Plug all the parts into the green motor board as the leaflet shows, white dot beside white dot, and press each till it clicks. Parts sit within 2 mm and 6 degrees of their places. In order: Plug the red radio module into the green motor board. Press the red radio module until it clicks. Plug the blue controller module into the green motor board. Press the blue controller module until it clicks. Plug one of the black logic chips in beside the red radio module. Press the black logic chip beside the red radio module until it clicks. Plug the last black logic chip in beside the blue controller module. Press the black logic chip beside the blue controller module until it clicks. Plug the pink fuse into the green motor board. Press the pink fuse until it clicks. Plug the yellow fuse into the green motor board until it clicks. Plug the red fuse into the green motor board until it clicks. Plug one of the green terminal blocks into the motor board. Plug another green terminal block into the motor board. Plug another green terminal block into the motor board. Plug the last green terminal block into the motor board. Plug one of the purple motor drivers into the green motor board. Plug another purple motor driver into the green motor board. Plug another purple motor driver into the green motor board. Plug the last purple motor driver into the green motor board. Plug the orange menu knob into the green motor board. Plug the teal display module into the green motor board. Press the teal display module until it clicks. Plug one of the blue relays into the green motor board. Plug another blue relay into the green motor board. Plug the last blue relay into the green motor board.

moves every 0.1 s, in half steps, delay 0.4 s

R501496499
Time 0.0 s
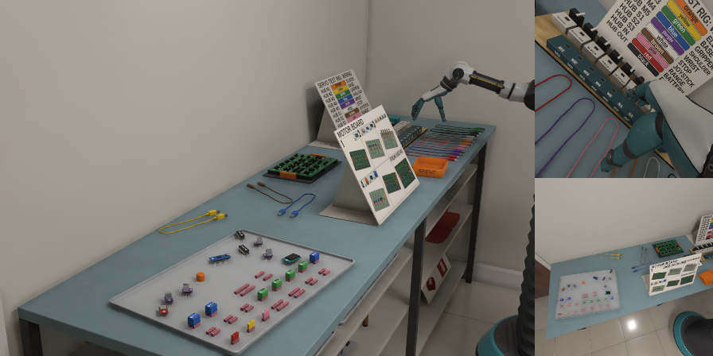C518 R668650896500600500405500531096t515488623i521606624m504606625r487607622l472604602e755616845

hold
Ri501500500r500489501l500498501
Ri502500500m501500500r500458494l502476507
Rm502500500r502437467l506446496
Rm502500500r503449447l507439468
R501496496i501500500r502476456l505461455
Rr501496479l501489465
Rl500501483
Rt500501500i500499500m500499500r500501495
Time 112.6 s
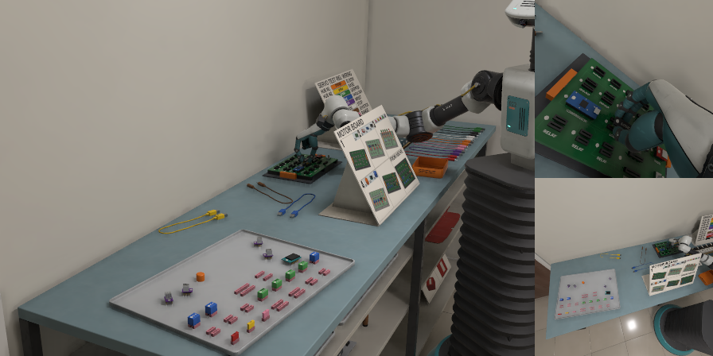C518 R536668813499600500412499547011t515533624i523560625m506560625r490542557l478542552e637638814

hold
hold
hold
Rt501504499i500499500m500498500
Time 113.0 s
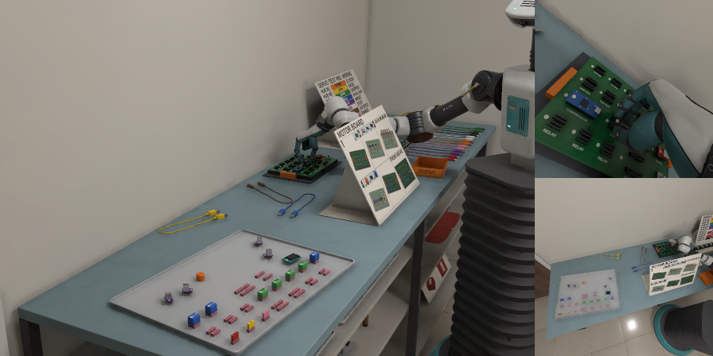C518 R536669813499600500412499547011t515534624i523560625m507560625r490542557l478542552e637639814

Rt500501500i500499500m500499500
R503494500t500499500i500501500m500501500
R503488500t500499500
R503478500
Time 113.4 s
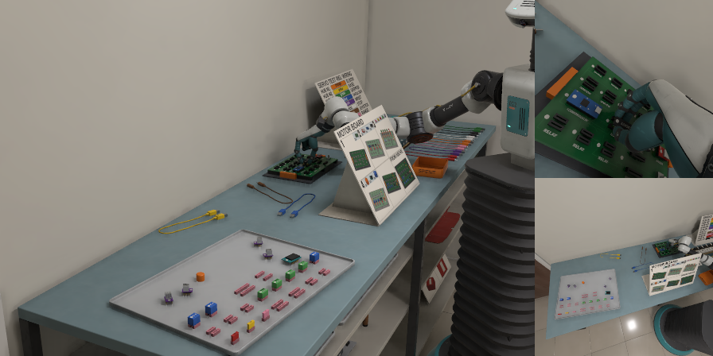C518 R536669813499600500412499547011t515534624i523560625m507560625r490542557l478542552e637639814

R501468499
R501466499
R501476499t500499500i500501500m500502500r500498502l500499502
Rr500499504l501497503
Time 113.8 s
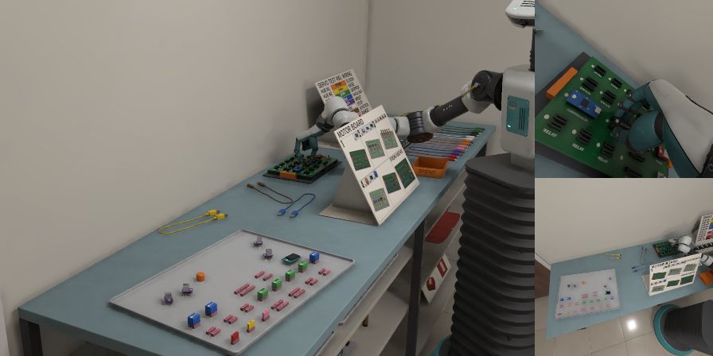C518 R536668813500600500412500547014t515532624i524561625m507561625r490542557l478542552e637638815

Ri500502500l501498504
Rt500499500r500500502l500500502
Rr500500502l500500502
Rr500500502l500500502
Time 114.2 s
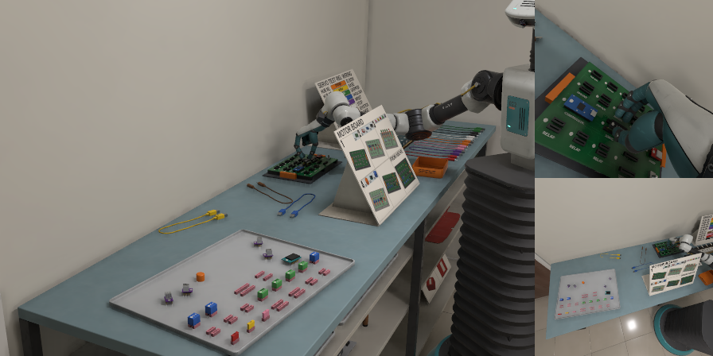C518 R536664813499600500412499547015t515532624i524562625m507563625r490541559l478540554e636636815

Rr500500502
R500496500r500500502l500500502
Rr500500502
Rr500500502l500500502
Rl501500501
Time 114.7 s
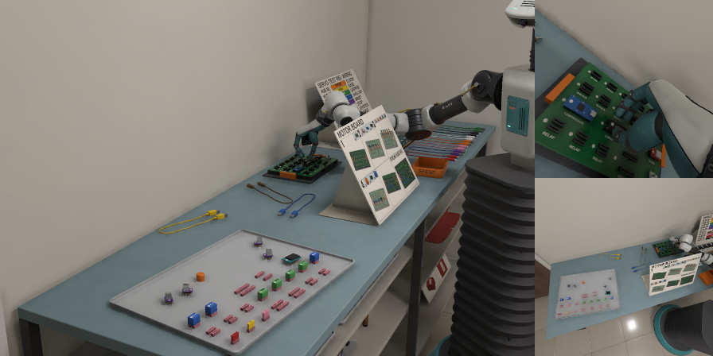C518 R536664813499600500412499547017t515531624i524563625m507563625r490541563l478539557e636636815

Rr500499501
Rt500503500i500497500m500496500
R503496503497502497500t500503500i500496500
R503496506495502493500t500503500m500496500
R503496508495502490500t500502500i500496500m500495500
R503496506495502490500t500502500i500496500
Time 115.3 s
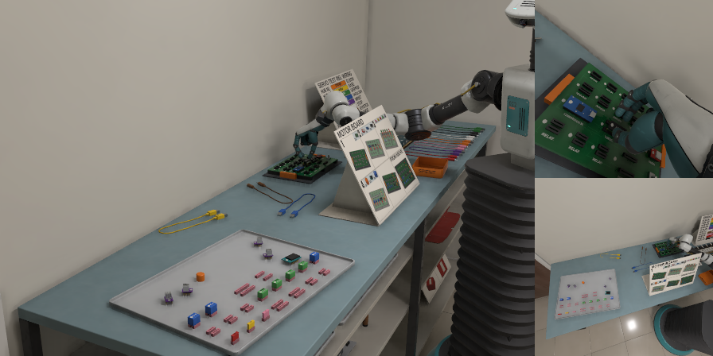C518 R536664813499600500412499547017t515531624i524563625m507563625r490540566l479539559e636637815

R503496503497502492500t500502501i500496500m500495500
Rt500502501i500496500m500495500
R503498500t500503500i500496500m500495500
R503502500t500505500i500496500
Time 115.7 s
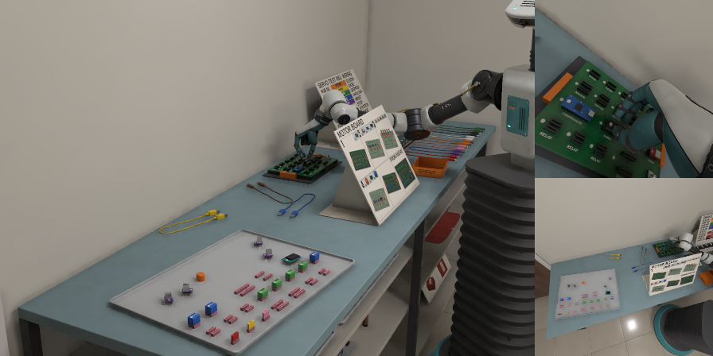C518 R536664815504600497412505548008t515534624i524558625m507557625r490540566l479539559e634636814

R503506500t500505500i500496500
R503506500t500504500
R504506498t500502499m500499499
R504506498t500507498i499496499m499497499r500500499l500500499
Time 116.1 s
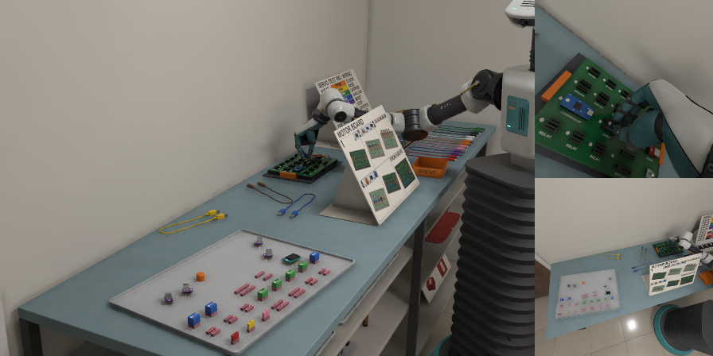C518 R536664815507600496413508549000t515537624i524554625m507551625r490540566l479539559e633636813

R504506498t501512496i498494498m499494498r500500497l500500497
R503508500t501512496m499495498l501500497
R504510498t500506498i499497499m500496499r500500497
R504514498t501511496i499494498m500494498r500500497l501501498
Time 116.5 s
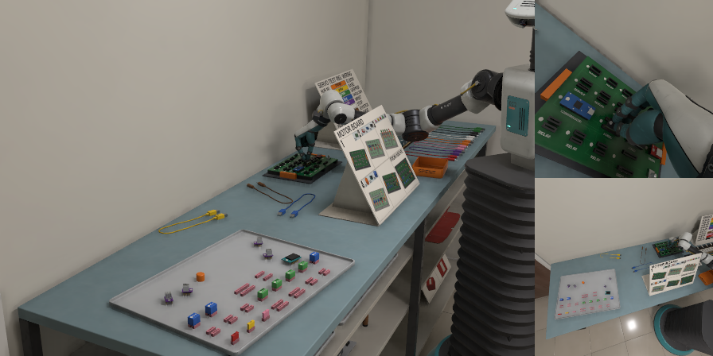C518 R536666815507600496413507549000t515540624i524551626m507550625r490540566l479539559e633637813

R504516498t501513495i498493497m500493497l500500498
R504520498r500500497l500500498
R504520498r500501497l500500498
R504522498l500501498
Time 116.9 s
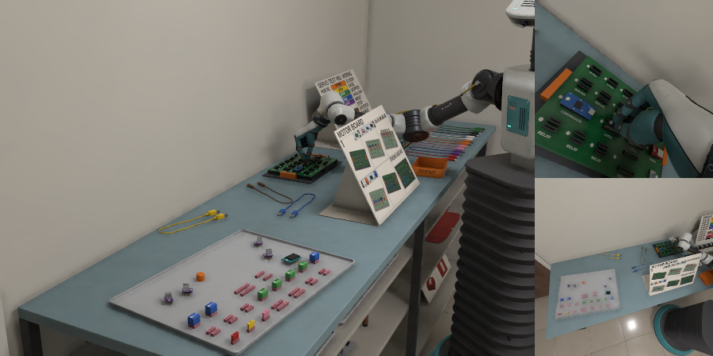C518 R536666815506600497413507549000t516542624i524550626m506548625r490540562l479540556e633637812

Rr500501498l500501498
Rr500501498l500501498
hold
Rr500501499l500501499
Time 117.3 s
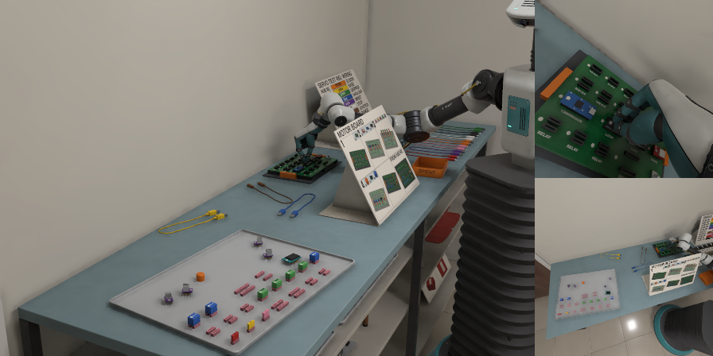C518 R536668815506600496413507549000t516542624i523550625m507547624r490540559l479540554e633638812

R504510498r500501499
R504504498
R504496498r499501499
R504486498
R506476497
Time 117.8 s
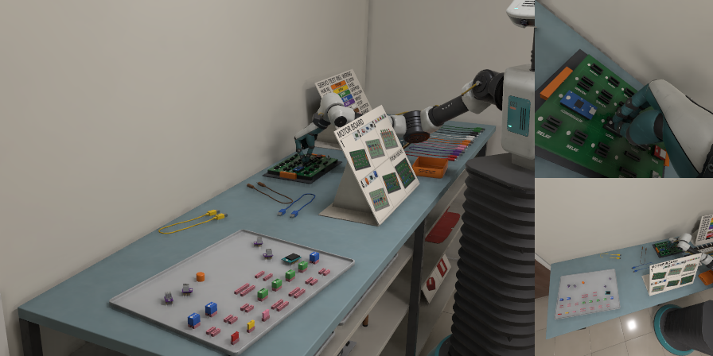C518 R536668815506600496413507548000t516542624i523550625m507547624r490542556l478542551e633638812

R504464496t500512495m498495497
R503458497t500511496i499495498m499498498
R503458500i499494498m499497498r500500501
R503470500t501513495i498493497m499496497
